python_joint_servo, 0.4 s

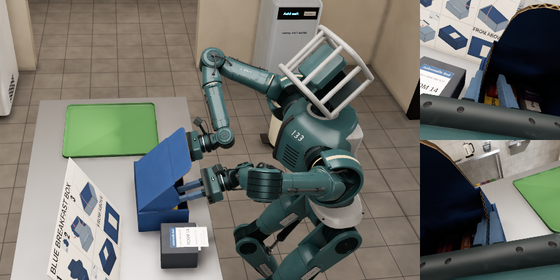R joints 106 27 -122 128 -165 91 123, 511 -100 983, 96 -4 -28, -6 -100 -6, 2. L joints 118 24 -132 135 -158 87 133, 481 109 988, 95 1 -33, 3 -100 6, 28. Torso joints 340. Base. Camera 670 1283 2171, -17 -76 -63, -98 16 7
right.servo_j([1.846, 0.479, -2.126, 2.230, -2.872, 1.585, 2.139])
right.gripper.move(0.002)
left.servo_j([2.065, 0.427, -2.296, 2.355, -2.765, 1.517, 2.316])
left.gripper.move(0.028)
torso.move(0.340)
base.move(0.000, 0.000, 0.000)

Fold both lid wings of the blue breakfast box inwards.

right.servo_j([1.847, 0.472, -2.126, 2.220, -2.855, 1.584, 2.127])
right.gripper.move(0.000)
left.servo_j([2.232, 0.806, -2.192, 2.408, -2.318, 1.076, 1.971])
left.gripper.move(0.041)
